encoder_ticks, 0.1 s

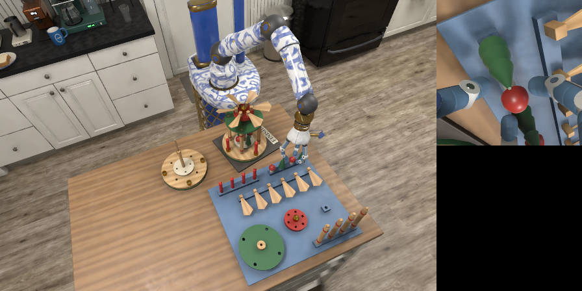R joints -35 48 -32 85 12 45 56, 627 81 59, 19 -21 -96, 61 -74 29, 42, tips 0 -29 146, 25 15 146, -25 15 147. Torso joints 572. Base. Camera 1164 -388 1033, -59 17 -79, 37 92 -8
1650,2592,1684,3011,2187,2555,2684,42,0,-29,146,25,15,146,-25,15,147,572,0,0,2048

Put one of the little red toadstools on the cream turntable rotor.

1656,2606,1693,3022,2195,2527,2682,42,0,-29,146,25,15,146,-25,15,147,572,0,0,2048
